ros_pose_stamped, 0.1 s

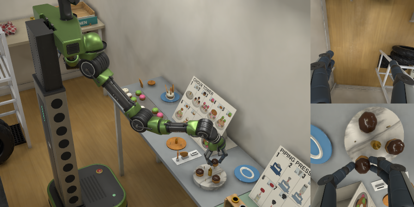R 502 -731 79, 0 0 -100, -95 32 0, 31, tips 0 -25 145, 12 23 146, -12 23 147. L 181 758 57, 0 0 -100, -100 0 0, 126, tips 0 75 145, 12 -74 147, -12 -74 147. Base. Camera -483 -1918 1444, 39 73 -55, 88 -48 -1
right_pose: {position: {x: 0.5024, y: -0.7311, z: 0.0787}, orientation: {x: -0.585, y: 0.811, z: 0.000, w: 0.001}}
right_gripper: {position: 0.0315}
right_thumb: {thumb_x: 0.0000, thumb_y: -0.0254, thumb_z: 0.1452}
right_index: {index_x: 0.0115, index_y: 0.0228, index_z: 0.1458}
right_middle: {middle_x: -0.0115, middle_y: 0.0235, middle_z: 0.1466}
left_pose: {position: {x: 0.1814, y: 0.7585, z: 0.0574}, orientation: {x: 0.707, y: -0.707, z: 0.000, w: 0.001}}
left_gripper: {position: 0.1261}
left_thumb: {thumb_x: 0.0000, thumb_y: 0.0752, thumb_z: 0.1454}
left_index: {index_x: 0.0115, index_y: -0.0741, index_z: 0.1465}
left_middle: {middle_x: -0.0115, middle_y: -0.0741, middle_z: 0.1465}
base: {forward: 0.0000, left: 0.0000, turn_left: 0.000}

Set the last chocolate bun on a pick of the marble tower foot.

right_pose: {position: {x: 0.5015, y: -0.7325, z: 0.0640}, orientation: {x: -0.580, y: 0.814, z: 0.000, w: 0.000}}
right_gripper: {position: 0.0166}
right_thumb: {thumb_x: 0.0000, thumb_y: -0.0221, thumb_z: 0.1441}
right_index: {index_x: 0.0115, index_y: 0.0206, index_z: 0.1452}
right_middle: {middle_x: -0.0115, middle_y: 0.0208, middle_z: 0.1460}
left_pose: {position: {x: 0.1814, y: 0.7584, z: 0.0575}, orientation: {x: 0.707, y: -0.707, z: 0.000, w: 0.001}}
base: {forward: -0.0001, left: 0.0000, turn_left: 0.000}
